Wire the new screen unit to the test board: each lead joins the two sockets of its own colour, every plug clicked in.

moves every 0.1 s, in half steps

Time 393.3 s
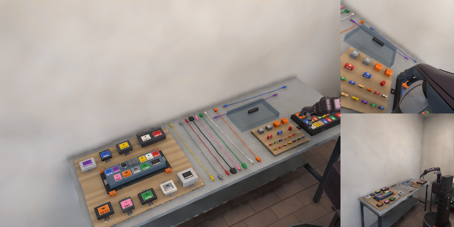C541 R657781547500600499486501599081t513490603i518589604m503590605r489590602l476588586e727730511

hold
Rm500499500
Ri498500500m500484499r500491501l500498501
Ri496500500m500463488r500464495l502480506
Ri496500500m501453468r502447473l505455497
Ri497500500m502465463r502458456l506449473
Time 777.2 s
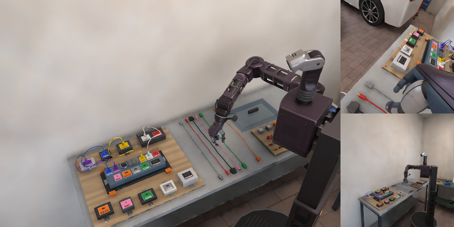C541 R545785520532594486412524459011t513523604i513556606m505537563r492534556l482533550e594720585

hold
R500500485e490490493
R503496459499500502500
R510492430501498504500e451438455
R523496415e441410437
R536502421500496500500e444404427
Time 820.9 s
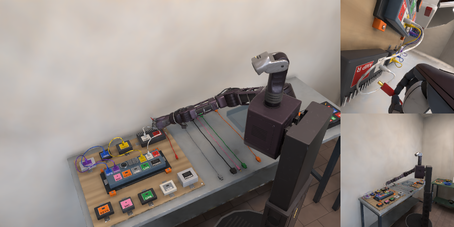C541 R461800576437541566429503430000t514530591i516544593m506538553r491536547l481536542e567757573

R488550511499500502500
R494534506
R499516502
hold
hold
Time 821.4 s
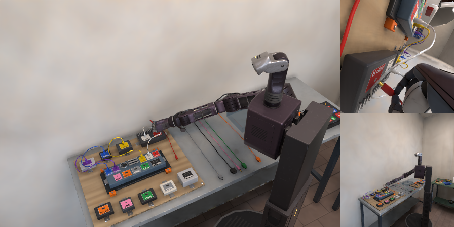C541 R460805577436540566429503430000t514530591i516544593m506538553r491536547l481536542e565762567

hold
hold
hold
R501502498
hold
hold
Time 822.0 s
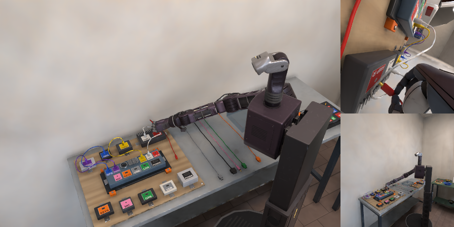C541 R460806577436540566429503430000t514530591i516544593m506538553r491536547l481536542e565762567

hold
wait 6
R500502500
R500506500
R498510499
R499510497
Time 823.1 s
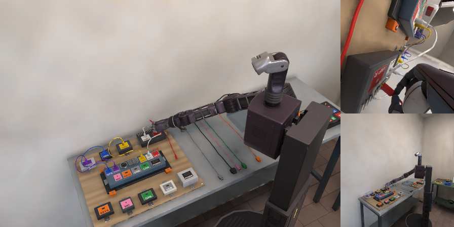C541 R460807577436540566429503430000t514530591i516544593m506538553r491536547l481536542e565763566

R502506494
R507502492
R509500490
R510502489
R509504490
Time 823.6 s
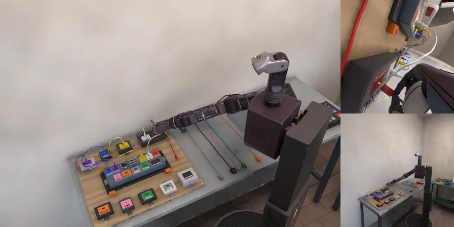C541 R461807576436540566429503430000t514530591i516544593m506538553r491536547l481536542e567764567

R509506490
Rt502509495i502491494
Rt502510494i502490493
Rt503511494i503489492
Rt503513493i503487491
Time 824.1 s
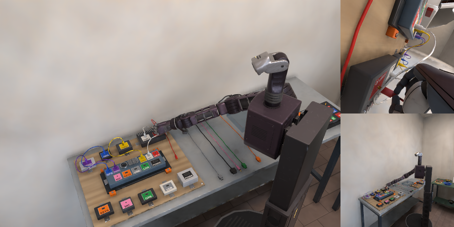C541 R462808575436540566429502430000t513530591i516545593m506538553r491536547l481536542e568765567

Rt503514492i503486490
hold
hold
hold
hold
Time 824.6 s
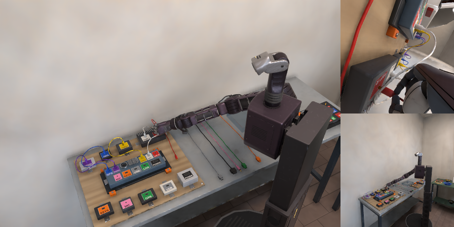C541 R462808575436540566429502430000t514531591i516545593m506538553r491536547l481536542e568765567

Rt503512493i503487491
Rt502509495i502491493
Rt502507496i502492495
hold
Rt501508496i501491494
Rt501510495i499490493
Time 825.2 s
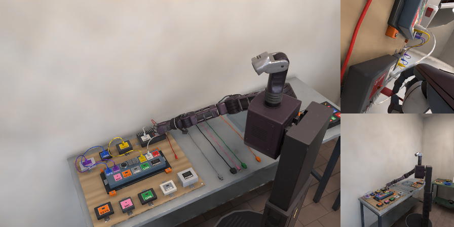C541 R462808575436540566429502430000t515530591i518545593m506538553r491536547l481536542e568765567

Rt501509495
Rt501508496i502492495
Rt501507496
R501504498499500504500
R502512501498500508500t501509496i501491494
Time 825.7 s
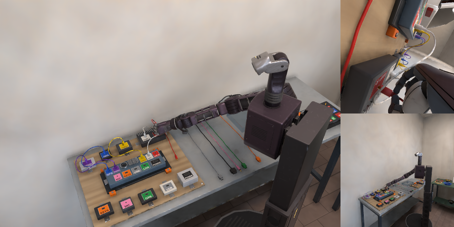C541 R462808575436540566429502430000t514530591i517545593m506538553r491536547l481536542e568765566

R502520501t501510495i500490493
R502524501t502511494i502489492
R502522501t503512493i503488491
Rt503513493i502487491
hold
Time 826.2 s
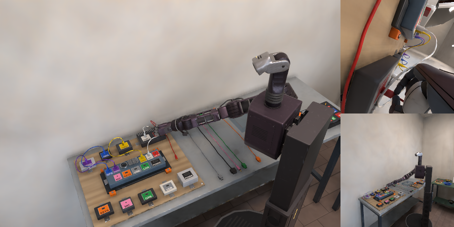C541 R462810574435538565429499429000t513530591i516545593m506538553r491536547l481536542e569769563

hold
R501506503
R503500499t503511494i502490493m500500501r500500501l500500501
R503498499t502504497i501498496m500500505l501498504
Rt501497499i499506498m500499507r500497505l501497505
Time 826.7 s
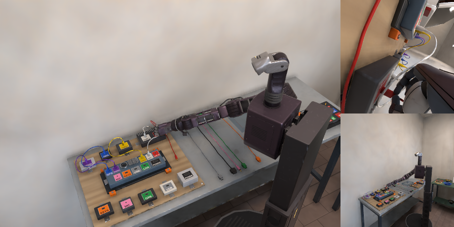C541 R462809574435539565429499430000t514531591i516545592m506537555r491536548l482535544e569769564

Rt501496500i499507499m500500505r500498507l500499503
Rt500495501i498507501m499500505r500499505l500500502
Ri499503501r500500503l500500501
Rt500499500m500500502r500500502l500500501
Rl500500501
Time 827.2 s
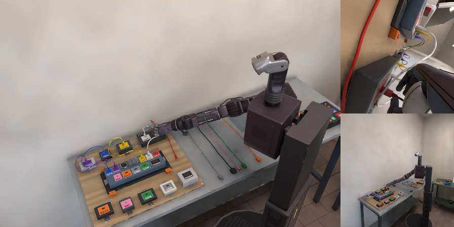C541 R462809574435539565429499430006t514526591i515553592m505537562r491534555l481533548e569768564

R507494492t500498500i500502500l501500501
R519484479l501500501
R528468471e528488536
R527452475l500500501e524476543
R519430481496502499500e511456550
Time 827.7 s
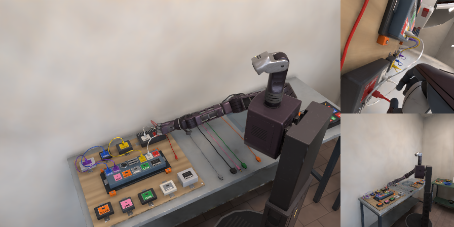C541 R467802570435539565429499430009t514524591i515554592m506537562r491534556l482533549e574766570

R511410487490502497500
R508414488484504491500
R511440485476506484500
R513468479469506479500
R513486479464508480500
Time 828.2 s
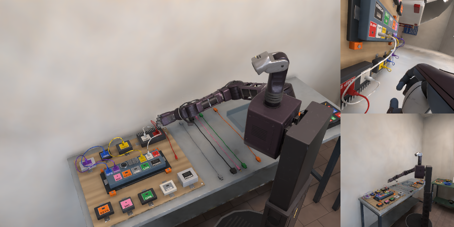C541 R470787566443557559426494433009t514524591i515554592m506537562r491534556l482533550e573752581

R513496479464508480500
R513502479465508478500
R513504479465508478500
R513504479464508480500
R513506479464508480500
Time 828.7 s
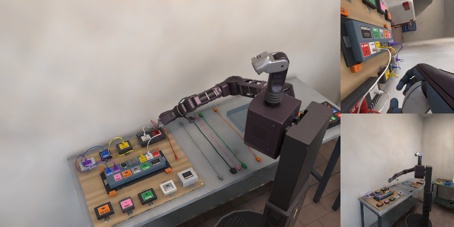C541 R474788560458581542420489442009t514524591i515554592m506537562r491534556l482533550e571746583

R514506482465508478500
R514506482465508478500
R512506481465508478500
R512506481464508480500
R512506481464508480500
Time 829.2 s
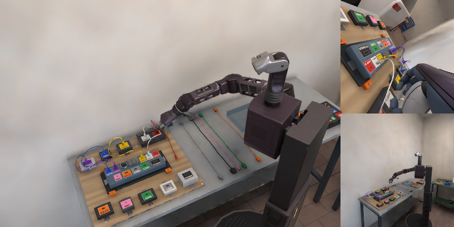C541 R478790555476596517414487451009t514524591i515554592m506537562r491534556l482533550e569743583

R514508482464508480500
R514508482465508478500
R514508482465508478500e495500496
R512508481465508478500
R512508481464510480500
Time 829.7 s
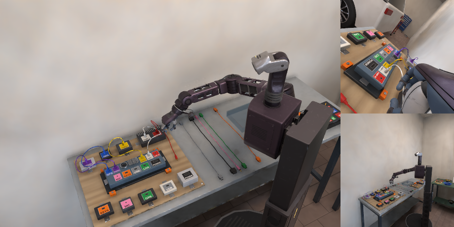C541 R482792550494599489409490461009t514524591i515554592m506537562r491534556l482533550e569743582

R514510482464510480500
R514512482464508480500
R514516482465508478500
R512522481465508478500
R514530482465508478500
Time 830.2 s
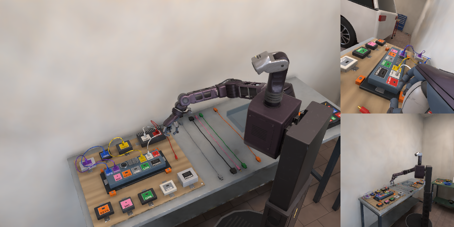C541 R486795545509591459405496470009t514524591i515555592m506537562r491534556l482533550e568748580

R514554483470506482500
R509582486477506486500
R505596491486504491500
R504590495
R501564498
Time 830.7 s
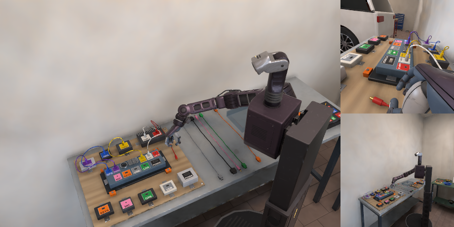C541 R488814542515583446404500473009t514524591i515555592m506537562r491534556l482533550e566759570

R501532498
hold
hold
hold
R501518490500502500500
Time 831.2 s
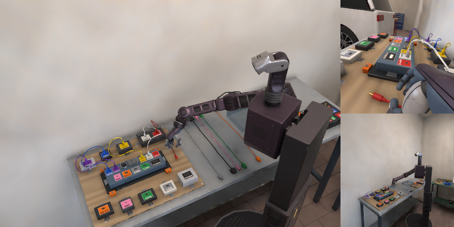C541 R487816542515583446404500474009t514524591i515555592m506537562r491534556l482533550e566761568

R504534480500504500500
R506542475
R505536478e500512487
R504530480
R502522486
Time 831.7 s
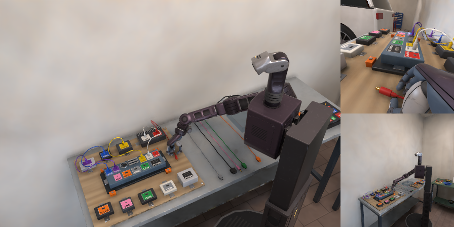C541 R489825537514583446403500475009t514524591i515555592m506537562r491534556l482533550e566765565

R503512490
hold
hold
hold
hold
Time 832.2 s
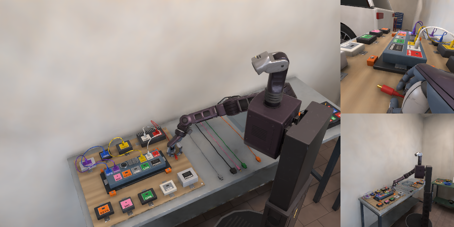C541 R489825536514583446403500475009t514524591i515555592m506537562r491534556l482533550e566765564

hold
Rt500505500i500495500
hold
Ri501495500
Ri501495500
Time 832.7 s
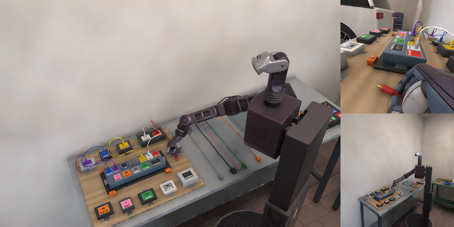C541 R489825536514583446403500475002t515529591i515549592m506537562r491534556l482533550e566765564

Ri501495500
Rt500502500i500495500
Rt500503500i500500499
Rt500503498i500496497r500500499
Rt501507496i502492495m500500498r500500498l501500498
